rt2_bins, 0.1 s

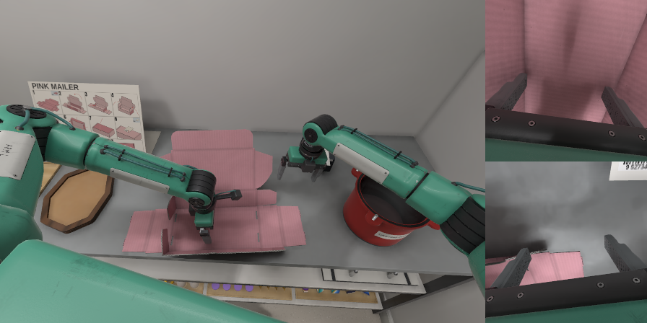R 636 -23 895, -4 12 -99, 29 -95 -12, 108. L 427 218 832, 4 2 -100, -95 -29 -5, 110. Base. Head 16 49. Camera 131 23 1521, 63 18 -76, 27 -96 0

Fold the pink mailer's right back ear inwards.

0 127 131 111 128 128 128 4 128 128 122 128 128 128 0 128 128 128 128 128
